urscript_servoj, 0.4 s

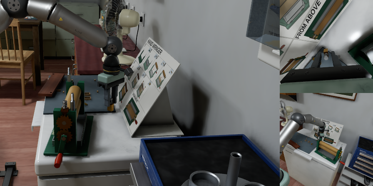R joints 5 44 -4 74 3 62 36, 661 -83 47, 0 0 -100, -72 -70 0, 33. Torso joints 459. Base. Camera 489 -1316 563, 21 91 -36, 98 -21 6
servoj([0.0927, 0.7713, -0.0678, 1.2865, 0.0529, 1.0889, 0.6315])
rq_move(178)
set_torso([0.459])
set_base([0.000, 0.000, 0.0000])

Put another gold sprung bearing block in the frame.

servoj([0.0932, 0.7749, -0.0684, 1.2941, 0.0556, 1.0749, 0.6351])
